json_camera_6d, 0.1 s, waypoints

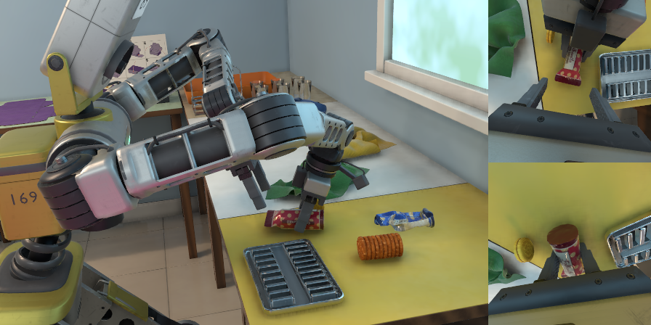R 119 123 1068, -27 88 39, -14 36 -92, 37. L 37 65 1058, 40 87 28, -14 36 -92, 81. Base. Camera 514, -7 -93 -35
{"right": {"position": [0.119, 0.123, 1.068], "rotation": [0.951, 0.307, -0.030, -0.145, 0.359, -0.922], "gripper": 0.037}, "left": {"position": [0.037, 0.065, 1.058], "rotation": [0.904, -0.335, -0.265, -0.139, 0.357, -0.924], "gripper": 0.081}, "base": [0.000, 0.000, 0.000]}

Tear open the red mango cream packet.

{"right": {"position": [0.119, 0.123, 1.068], "rotation": [0.953, 0.302, -0.021, -0.134, 0.360, -0.923], "gripper": 0.034}, "left": {"position": [0.037, 0.065, 1.058], "rotation": [0.905, -0.341, -0.253, -0.125, 0.355, -0.926], "gripper": 0.081}, "base": [0.000, 0.000, 0.001]}
